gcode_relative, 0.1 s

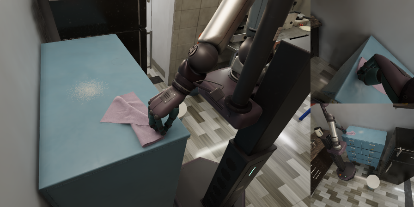R -46 426 1143, 0 1 -100, -6 100 1, 0, tips 14 39 125, 21 51 126, 3 50 126, -13 47 122, -28 49 109. Camera -372 610 1575, 68 -32 -66, -41 -91 2

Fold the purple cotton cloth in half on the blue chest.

G91 G1 X0.5 Y0.4 Z0.3
